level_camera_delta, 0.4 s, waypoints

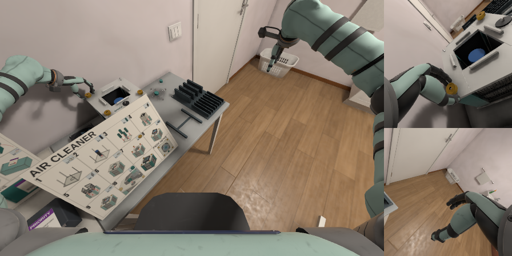R 322 295 518, 0 100 -3, 54 3 84, 69, tips 12 -2 104, 18 80 105, 3 80 105. L -499 432 493, 1 100 0, -43 0 -90, 34, tips 13 -16 105, 17 -62 105, 4 -63 105. Base. Head 0 52. Camera 620, 0 82 57, 100 0 0

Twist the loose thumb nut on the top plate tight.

R500500500500500500501t500500500i500501500m500501500 L499500499500440501501t500500500i500500500m500501500 B500500500 E500499
